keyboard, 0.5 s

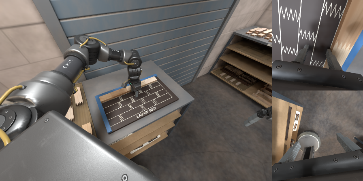R 509 417 162, 0 100 0, 88 0 -48, 110. L -13 611 517, 0 100 -1, -47 1 88, 53. Base. Head 29 49. Camera 648, 0 75 66, 100 0 0

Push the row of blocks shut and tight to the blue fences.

L> r22 s6
